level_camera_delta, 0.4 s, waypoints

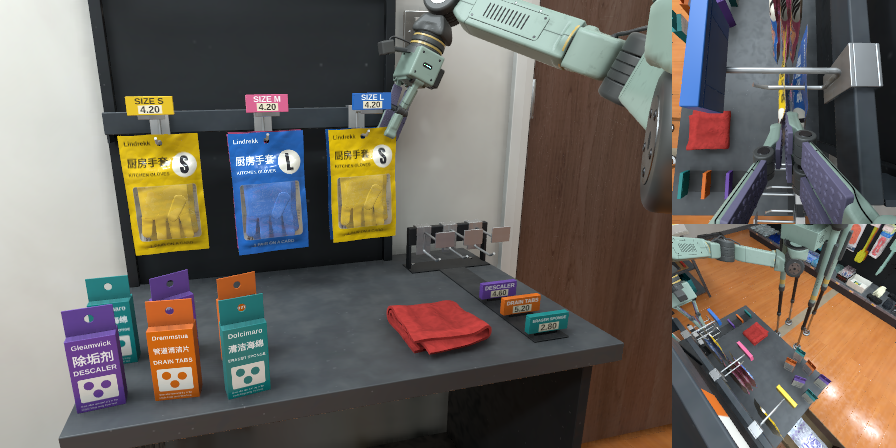R 102 54 881, -41 91 -10, -24 0 97, 1. Base. Camera 1056, 0 26 97, 100 2 0

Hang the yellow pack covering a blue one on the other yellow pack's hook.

R516488418500500500499 B500500500
